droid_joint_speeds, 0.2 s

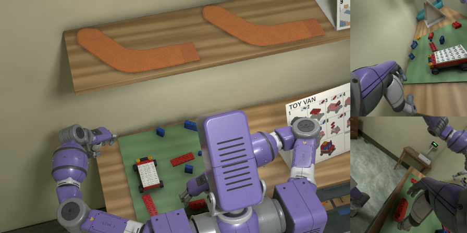R joints 114 39 -100 135 67 -47 13, 315 28 836, 0 0 -100, 2 100 0, 73, tips 15 3 125, 24 91 125, 6 91 125, -10 40 67. L joints 107 59 -70 73 109 -69 -52, 587 314 892, 0 0 -100, -50 87 0, 25, tips 16 -19 107, 16 -75 108, 6 -43 74, -10 -40 66. Torso joints 346. Base. Camera -371 313 2361, 57 -16 -81, -28 -96 0

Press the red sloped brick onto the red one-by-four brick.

[-0.04, 0.00, -0.02, -0.02, -0.05, 0.02, -0.02, 0.24, 0.000, 0.000, 0.000, 0.000, 0.000, 0.000, 0.000, 0.000, 0.000, 0.000, 0.000, 0.000, 0.00, 0.00, 0.00, 0.00, 0.00, 0.00, 0.00, 0.73, 0.000, 0.000, 0.000, 0.000, 0.000, 0.000, 0.000, 0.000, 0.000, 0.000, 0.000, 0.000, 0.000, 0.000, 0.000, 0.00]
